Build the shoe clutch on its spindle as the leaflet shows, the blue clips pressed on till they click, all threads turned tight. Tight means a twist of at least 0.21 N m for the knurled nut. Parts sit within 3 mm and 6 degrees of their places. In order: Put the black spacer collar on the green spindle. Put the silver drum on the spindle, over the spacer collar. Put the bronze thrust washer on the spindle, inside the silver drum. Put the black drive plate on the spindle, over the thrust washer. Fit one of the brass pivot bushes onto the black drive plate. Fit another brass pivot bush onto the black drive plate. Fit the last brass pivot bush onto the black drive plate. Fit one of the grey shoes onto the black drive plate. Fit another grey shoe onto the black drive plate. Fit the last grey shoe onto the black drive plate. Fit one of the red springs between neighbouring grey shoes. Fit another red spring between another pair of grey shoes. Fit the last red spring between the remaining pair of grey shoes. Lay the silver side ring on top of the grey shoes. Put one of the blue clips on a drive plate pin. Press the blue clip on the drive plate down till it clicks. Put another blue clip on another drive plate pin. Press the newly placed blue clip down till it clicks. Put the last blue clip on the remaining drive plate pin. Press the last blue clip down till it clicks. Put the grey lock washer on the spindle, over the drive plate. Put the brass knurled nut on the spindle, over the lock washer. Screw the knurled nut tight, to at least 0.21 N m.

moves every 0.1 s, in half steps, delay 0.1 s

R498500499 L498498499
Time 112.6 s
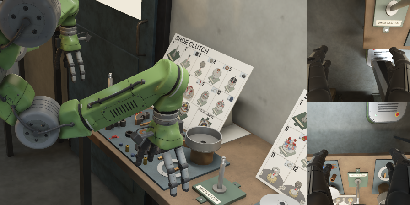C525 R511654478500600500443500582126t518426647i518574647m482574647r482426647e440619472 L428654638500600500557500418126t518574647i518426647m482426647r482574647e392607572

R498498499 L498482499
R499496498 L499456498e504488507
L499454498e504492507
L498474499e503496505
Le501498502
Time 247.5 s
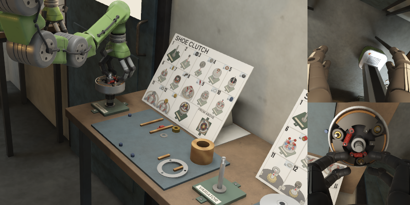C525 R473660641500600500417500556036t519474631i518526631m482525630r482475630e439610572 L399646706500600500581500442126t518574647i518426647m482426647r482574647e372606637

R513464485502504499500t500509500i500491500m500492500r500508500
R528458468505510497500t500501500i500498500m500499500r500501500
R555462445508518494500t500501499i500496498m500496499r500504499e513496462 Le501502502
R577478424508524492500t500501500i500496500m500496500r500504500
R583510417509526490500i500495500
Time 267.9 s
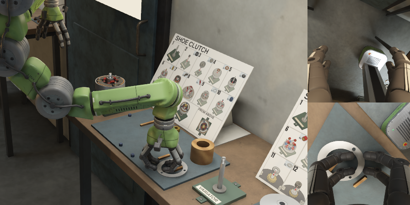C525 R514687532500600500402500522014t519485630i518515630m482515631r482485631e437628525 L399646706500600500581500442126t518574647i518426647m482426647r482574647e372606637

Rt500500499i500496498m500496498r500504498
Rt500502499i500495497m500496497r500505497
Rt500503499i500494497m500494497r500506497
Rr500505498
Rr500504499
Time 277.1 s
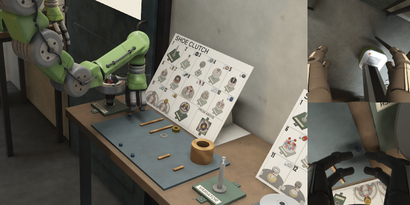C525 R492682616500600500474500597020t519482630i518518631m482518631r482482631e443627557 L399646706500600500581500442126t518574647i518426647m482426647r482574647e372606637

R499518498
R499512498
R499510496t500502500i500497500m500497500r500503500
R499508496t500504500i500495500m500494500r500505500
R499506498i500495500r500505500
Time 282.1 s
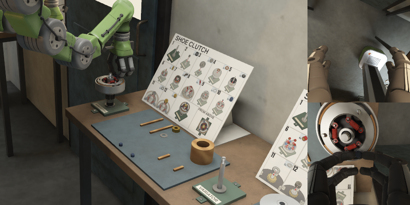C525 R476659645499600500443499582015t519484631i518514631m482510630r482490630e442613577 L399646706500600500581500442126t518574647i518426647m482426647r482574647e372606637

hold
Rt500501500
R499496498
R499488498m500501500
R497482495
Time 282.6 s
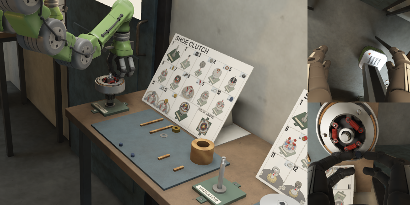C525 R476659645499600500443499582018t519483631i518517631m482516630r482484630e442613577 L399646706500600500581500442126t518574647i518426647m482426647r482574647e372606637

R497486495i500499500
hold
R501496498
Rt500503500i500497500m500497501r500502501
Rt500505500i500495500m500495501r500505501
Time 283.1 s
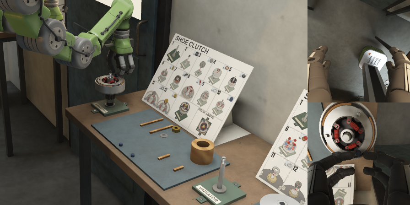C525 R475656645499600500443499582017t519483631i518516631m482516630r482484630e442612577 L399646706500600500581500442126t518574647i518426647m482426647r482574647e372606637

Rt500505500i500495500m500495500r500505500
R499496496t500504500i500494500m500494500r500506500
Rt500503500i500494500m500494500r500506500
Rt500503500i500494500m500494500r500505500
Rt500504500i500495500m500495500r500505500
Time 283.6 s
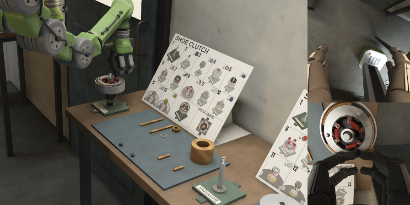C525 R475656645499600500443499582002t519490631i518508631m482508631r482492631e442612577 L399646706500600500581500442126t518574647i518426647m482426647r482574647e372606637

Rt500504499m500497499
Rt500502500i500499499m500498499r500501499
R499500498t500502498i500495497m500494497r500505497
R499504498
R499508496
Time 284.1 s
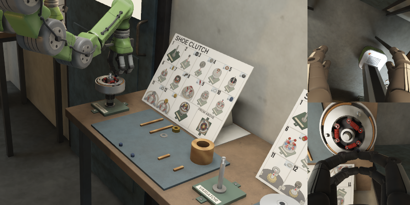C525 R475656645499600500443499582000t519493631i518505631m482506632r482494631e442612577 L399646706500600500581500442126t518574647i518426647m482426647r482574647e372606637

R499512496
R498518493t500503498i500494497m500493496r500507496
R498522493t500507496i500488493m500487492r500513492
R498526491t500510495i500485491m500483489r500517489
R499530489
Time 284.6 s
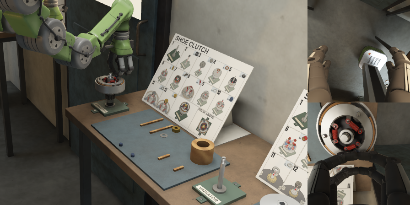C525 R475658645499600501443499582000t519493628i518505629m482505631r482494631e442613577 L399646706500600500581500442126t518574647i518426647m482426647r482574647e372606637

R497536489m500484489
R497542489
hold
hold
hold
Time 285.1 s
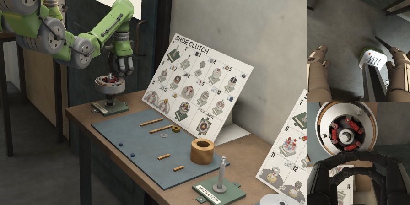C525 R475658645498600501443498582000t519493627i518506627m482505631r482495631e443613578 L399646705500600500581500442126t518574647i518426647m482426647r482574647e372606637

R498520491
R498502491
R500488494
R500474492501502498500t500508496
R500462479502506499500t500504497i500491494m500491492r500509493
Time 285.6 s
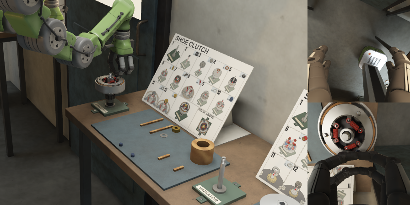C525 R475657645498600499444499583000t519493630i518504630m482505631r482495631e443612578 L399647706500600500581500442126t518574647i518426647m482426647r482574647e372606637

R501458459501512498500t500495499i500504498m500503497r500497497
R507462425501522498500t500489502i500513500m500512500r500488500
R512470397500532500500t500490502i500514501m500512501r500488501
R515492382500538500500t499494501i500510502
R515512380498540501500
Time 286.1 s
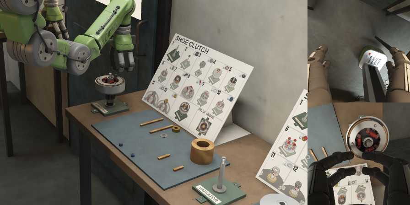C525 R477648628499600501460498592017t519483631i518516630m482515631r482484630e441614568 L399646706500600500581500442126t518574647i518426647m482426647r482574647e372606637

R514536383498540501500
R512550389498540501500
R514560392498540499500
R514560392496538499500
R511560393498538499500
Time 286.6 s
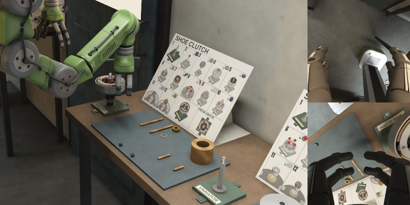C525 R482661596500600501498499600020t518482631i518518631m482518631r482482630e433626543 L399646706500600500581500442126t518574647i518426647m482426647r482574647e372606637

R511560393498538499500
R511560393498538499500
R513558394498536499500
R511554401498534499500
R510548413498530499500
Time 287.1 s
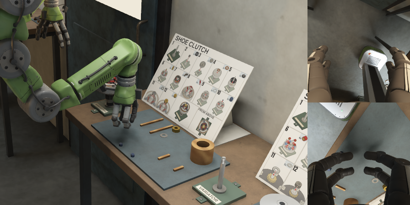C525 R485674571500600501528499596020t518482631i518518631m482518631r482482630e425634531 L399646706500600500581500442126t518574647i518426647m482426647r482574647e372606637

R506536435498524499500
R504524457498516499500
R502510478
R500502492500502500500
hold
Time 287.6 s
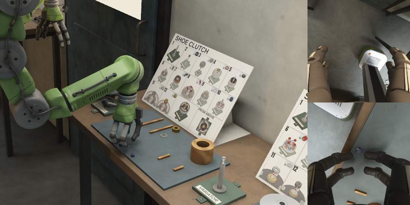C525 R486681559500600500543500590020t518482631i518518631m482518631r482482630e419637526 L399646706500600500581500442126t518574647i518426647m482426647r482574647e372606637

hold
hold
hold
R500500500
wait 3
R498508499
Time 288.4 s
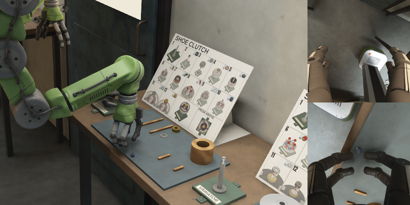C525 R486681559500600500543500590020t518482631i518518631m482518631r482482630e419637526 L399646706500600500581500442126t518574647i518426647m482426647r482574647e372606637

R496516501
R496520499
R499516498
R499514498
R499512498t500505500i500497500m500497500r500503500
